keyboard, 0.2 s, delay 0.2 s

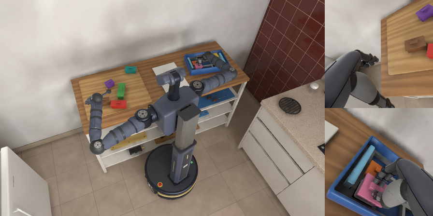R 359 1481 1661, -3 100 3, -23 -3 97, 10, tips 14 34 123, 23 60 125, 5 60 125, -10 43 56, -22 42 51. L -466 1330 1029, 0 100 0, 70 0 -72, 96, tips 15 12 123, 21 -106 124, 4 -106 125, -13 -107 122, -28 -104 102. Base. Camera 1572, 1 79 61, 100 -1 0

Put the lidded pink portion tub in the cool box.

R> f8 x10
